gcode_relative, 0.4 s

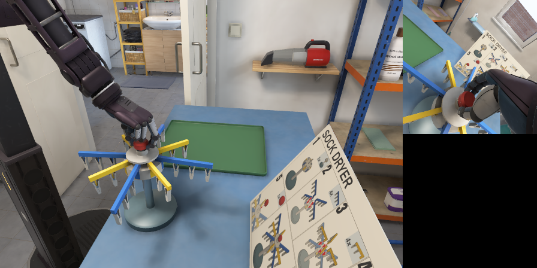R 24 -560 222, 0 0 -100, 49 -87 0, 27, tips 13 18 104, 20 58 105, 5 58 106, -8 34 49, -18 33 44. Base. Camera -286 -998 556, 66 55 -52, 64 -77 -1

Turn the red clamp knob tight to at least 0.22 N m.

G91 G1 X0.4 Y-0.8 Z0.1 A-0.4 B-0.1 C-37.1 S12.2
M100 (thumb) 1.4 3.9 -1.7
M100 (index) -0.1 -0.9 -1.0
M100 (middle) 0.3 0.8 -0.1
